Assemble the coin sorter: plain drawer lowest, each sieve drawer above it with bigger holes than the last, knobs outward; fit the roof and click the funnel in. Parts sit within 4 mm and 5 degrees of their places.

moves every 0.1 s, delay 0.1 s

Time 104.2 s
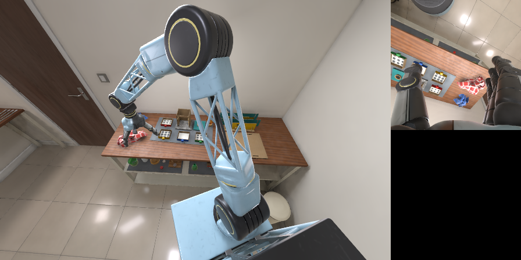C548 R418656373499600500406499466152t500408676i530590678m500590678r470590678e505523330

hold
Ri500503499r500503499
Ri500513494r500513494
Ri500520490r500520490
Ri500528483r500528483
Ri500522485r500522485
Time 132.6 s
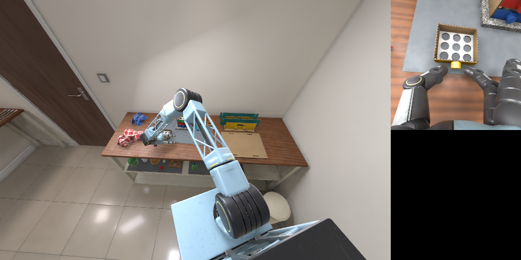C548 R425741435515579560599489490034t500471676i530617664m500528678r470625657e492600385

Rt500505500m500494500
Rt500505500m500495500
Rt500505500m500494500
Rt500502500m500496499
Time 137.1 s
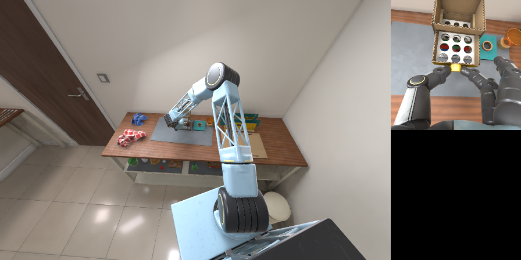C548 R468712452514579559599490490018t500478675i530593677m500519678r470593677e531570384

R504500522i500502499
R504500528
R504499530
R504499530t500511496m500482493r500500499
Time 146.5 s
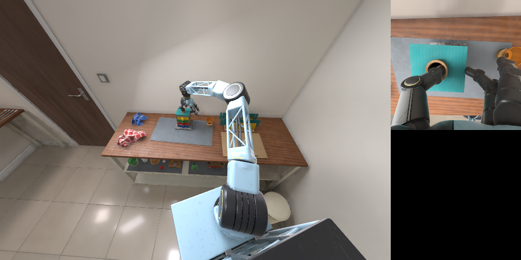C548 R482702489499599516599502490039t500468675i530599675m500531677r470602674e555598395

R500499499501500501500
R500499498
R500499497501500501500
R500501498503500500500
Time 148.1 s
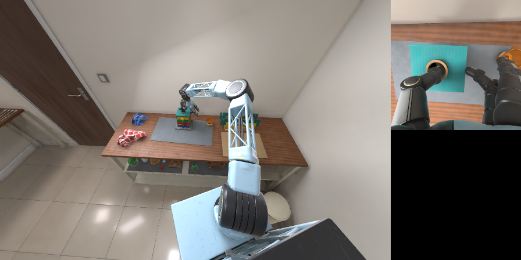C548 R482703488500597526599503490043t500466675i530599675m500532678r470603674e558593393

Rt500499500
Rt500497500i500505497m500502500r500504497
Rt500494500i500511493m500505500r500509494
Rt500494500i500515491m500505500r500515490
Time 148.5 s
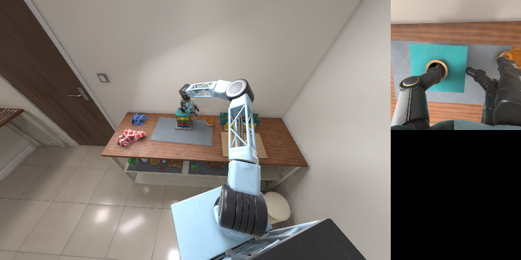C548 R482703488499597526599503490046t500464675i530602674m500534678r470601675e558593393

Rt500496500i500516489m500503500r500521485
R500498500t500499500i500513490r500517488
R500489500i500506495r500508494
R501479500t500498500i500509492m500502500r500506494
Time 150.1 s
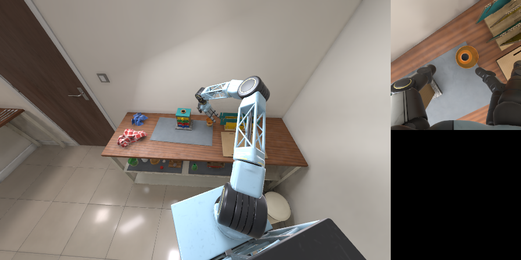C548 R527711489519595525577502436093t500441676i530625657m500557678r470624657e572587388

R524527501501514498500
R517518501501509498500
R509509500500505499500
hold
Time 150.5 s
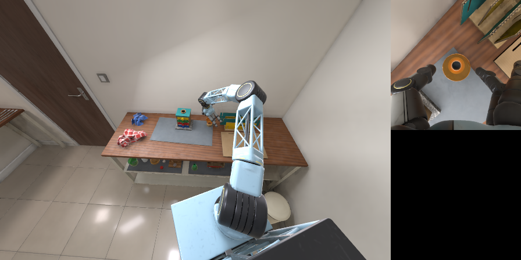C548 R536722489525594522564501423093t500441676i530625657m500557678r470624657e571594390

hold
hold
R500506500
R500513500500499499500
R500518500
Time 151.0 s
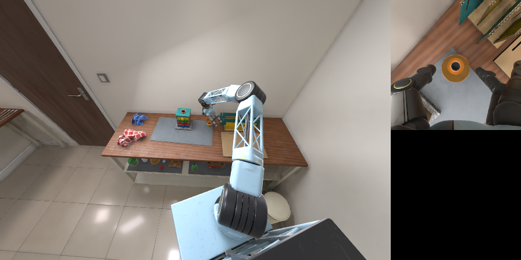C548 R537723489526594522563501422093t500441676i530625657m500557678r470624657e571595391

R500518500t500502500m500498500
R500515500t500505500m500495500
R499512500
R499507500m500495500
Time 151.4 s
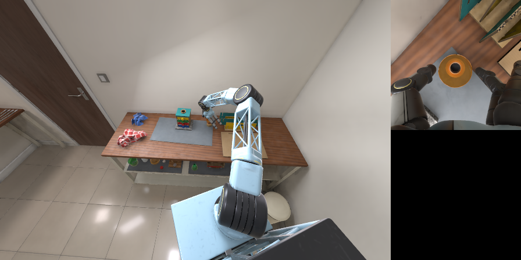C548 R537730489526594522564500423090t500442676i530625657m500556678r470624657e570600392

R500503500t500503500m500495500
Rt500504500m500495500
Rt500504500m500495500
Rt500505500m500495500
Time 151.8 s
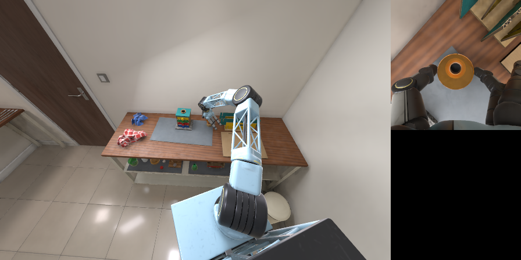C548 R537732489526594522564500423080t500446676i530625657m500550678r470624657e569601393

Rt500505500m500495500
Rt500505500m500495500
Rt500500499m500499500
R500498500t500510499i500497503m500484498r500497503
R500489500t500521496i500493506m500467492r500495505
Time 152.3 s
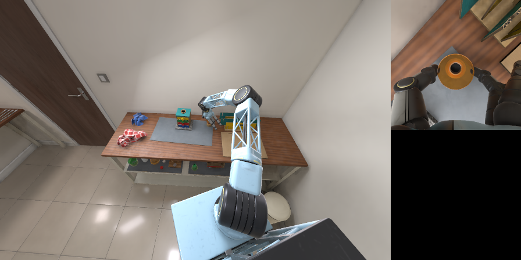C548 R537732489526594522564500423071t500451676i530625657m500545678r470624657e569601393

R499477500t500531493i500493506m500456485r500493506
R495463499i500492506r500492506
R489455499t500532493i500492506m500455485r500492506e502475492
R478454501i500492506r500492506
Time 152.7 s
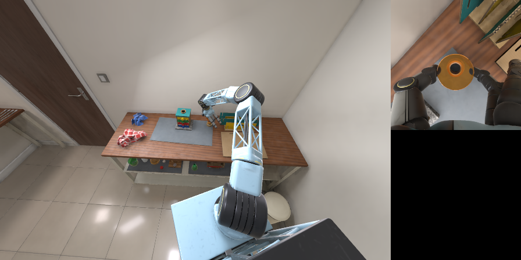C548 R536723489526594522564500423066t500453675i530618663m500542678r470617663e570595391

R468459501t500531493i500492505r500492505
R459465501i500492505r500492505
R455467501i500492505r500492505
R456469500i500492505r500492505
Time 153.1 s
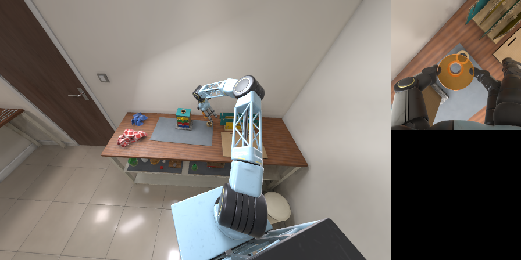C548 R523705489526594522564500423065t500454675i530607670m500542678r470607670e565586389

R456469501
R455468501
R455469501
R454472501
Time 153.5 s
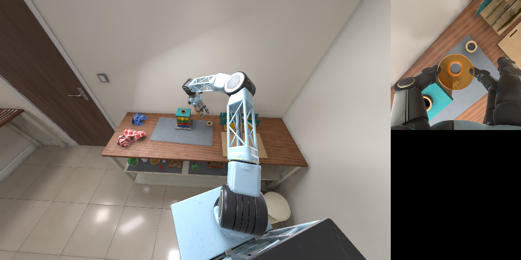C548 R504691489526594522564500423065t500454675i530600675m500542678r470600674e553582390

R452476500
R450484501
R451492501
R461499501
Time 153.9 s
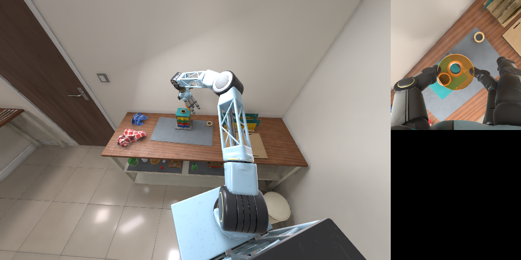C548 R483681490526594522564500423065t500454675i530600675m500542678r470600675e538583390

R473502500
R487501500
R495500500501500500500
hold
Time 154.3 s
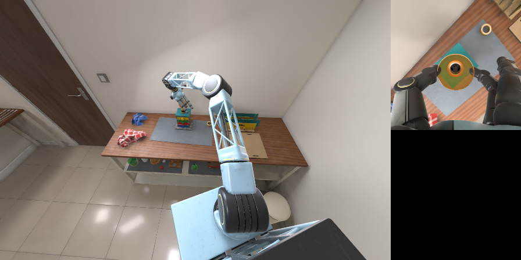C548 R470681489526594522564500423065t500454675i530600675m500542678r470600675e528587391

R501500500
hold
hold
R501505499
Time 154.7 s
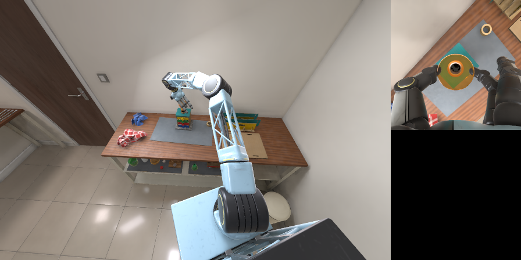C548 R470681489526594522564500423065t500454675i530600675m500542678r470600675e528586391

R502509499
R502512500
R501512500499501501500
R500512500
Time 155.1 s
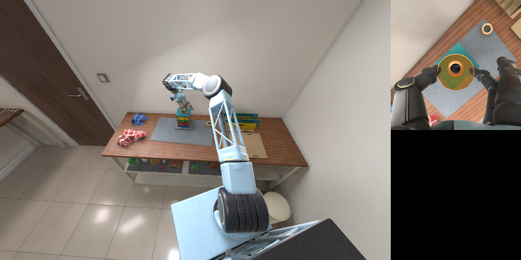C548 R471684489526594522564500423065t500454675i530600675m500542678r470600675e528588391

R500512500500500500500
R500512500
R500512499
R500509500
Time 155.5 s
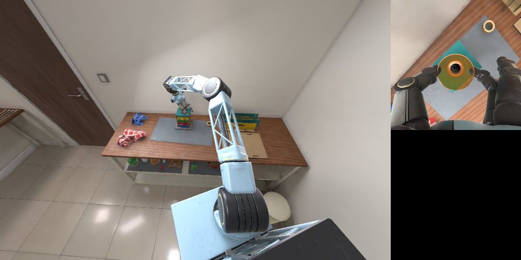C548 R471690489526594521563500423065t500454675i530600675m500542678r470600675e528591392

R501505500
R501504500
hold
R501504500
hold
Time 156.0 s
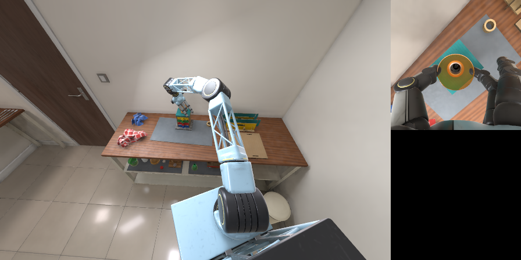C548 R471692489526594522563500423065t500454675i530600675m500542677r470600675e528592393

hold
R501500500
R501497500
R501497500
R500497500
hold
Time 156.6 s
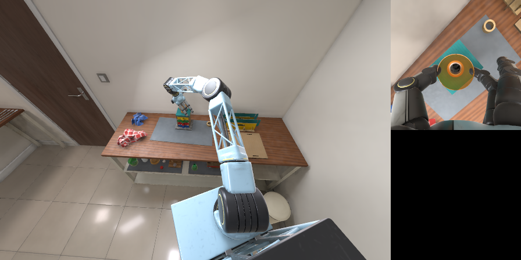C548 R471691489526594521563500423065t500454675i530600675m500542678r470600675e528591393

hold
hold
R500502500t500516498m500476495
R500504500t500501500m500499500
Rt500499500m500500501
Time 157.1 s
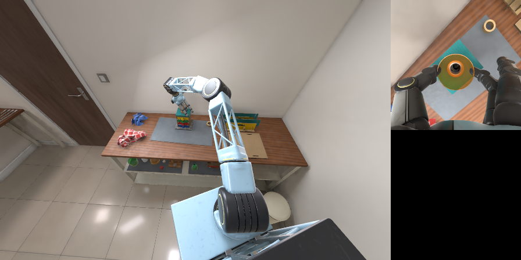C548 R471691489526594521563500423066t500453675i530600675m500543678r470600675e528591393

Rm500500501
Rt500499500m500499500
Rm500500499
Rt500496500i500502499m500504499r500502499
R500498499t500491500i500513492m500510499r500513492
R500489495t500488500i500518488m500513500r500519488
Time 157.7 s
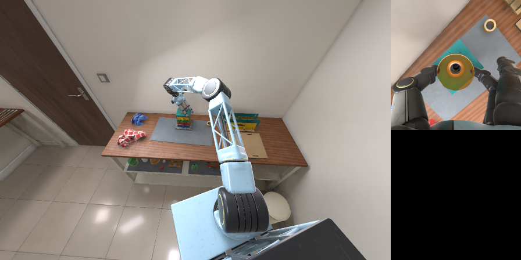C548 R471692489526594522563500423072t500450675i530600675m500545678r470600675e528592393

R499479489i500517488r500518487
R497473476t500495500i500512491r500511491
R495473463i500508493r500508493
R494481453i500505495
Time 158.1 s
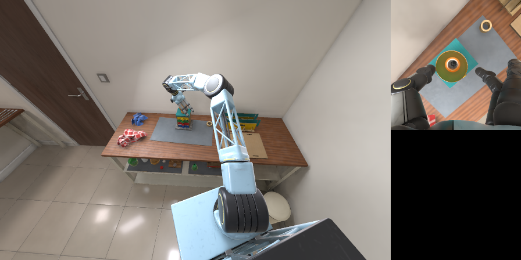C548 R471685484526594522563501423095t500440676i530619662m500558678r470619662e531584390

R494490448
R493496446i500503497
R493496448i500503497r500501499
R495497458i500503497
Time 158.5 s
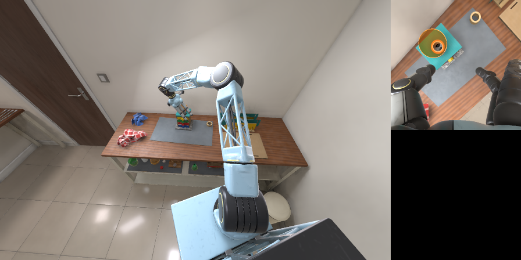C548 R468679463526594523563501423095t500440676i530619662m500558678r470624658e537568383

R496498471i500503497
R497500485i500503497
R499500495
Ri500505496
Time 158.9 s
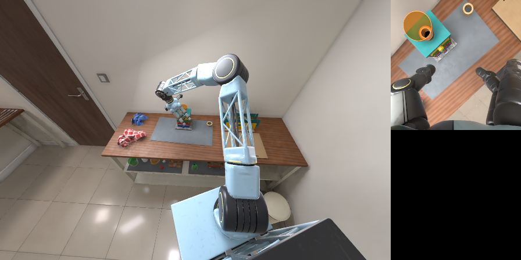C548 R467678450526594522563501423095t500440676i530616664m500558678r470624657e538561379

hold
Ri500505496
Ri500505496
Ri500504496
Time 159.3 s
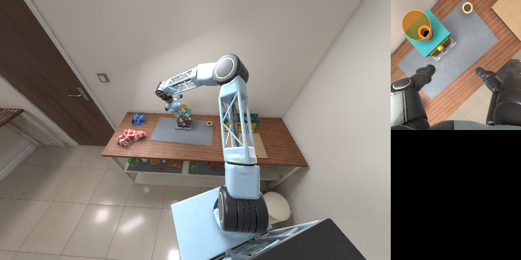C548 R467678449526594522563500422095t500440676i530620661m500558678r470624657e538562380

hold
Ri500504496
hold
hold
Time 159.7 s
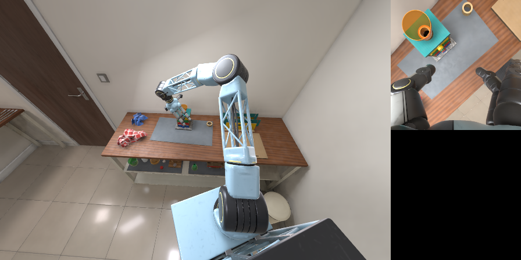C548 R467678450526594521563500422095t500440676i530621661m500558678r470624657e538562380

hold
hold
hold
hold
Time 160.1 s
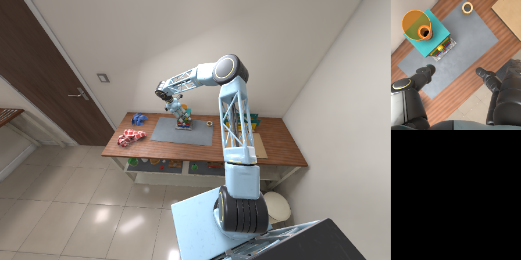C548 R467678450526594521563500422095t500440676i530621660m500558678r470624657e538562380

done
